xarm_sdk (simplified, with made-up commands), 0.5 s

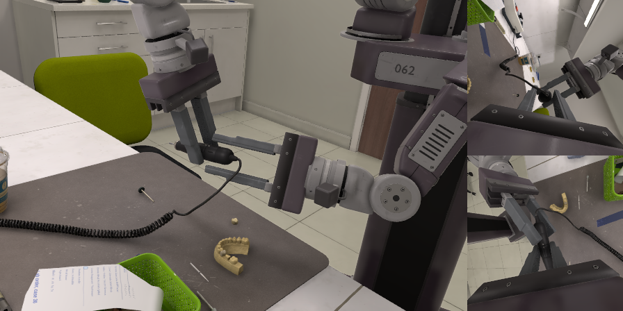R 442 -375 124, -19 24 -95, 93 -26 -25, 25. L 457 -341 131, 16 -99 5, -45 -3 89, 38. Camera 966 -87 393, -83 -37 -42, -44 90 7
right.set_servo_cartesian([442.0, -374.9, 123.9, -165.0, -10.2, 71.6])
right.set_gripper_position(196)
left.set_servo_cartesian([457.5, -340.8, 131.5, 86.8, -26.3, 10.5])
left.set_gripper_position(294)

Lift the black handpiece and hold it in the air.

right.set_servo_cartesian([441.8, -374.6, 124.7, -165.0, -10.3, 71.6])
right.set_gripper_position(0)
left.set_servo_cartesian([458.8, -342.8, 131.8, 86.5, -26.5, 10.6])
left.set_gripper_position(0)
